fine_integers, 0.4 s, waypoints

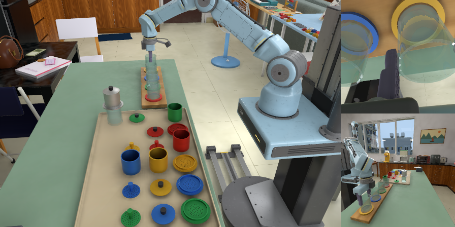R 546 -446 914, 1 -1 -100, -1 -100 1, 57. Base. Camera 587 881 1428, -9 -84 -54, -99 11 0
54558,-44571,91403,31350,-178,86,5738,0,0,0

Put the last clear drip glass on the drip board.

54543,-44542,90521,31342,-184,90,4812,-2,3,0
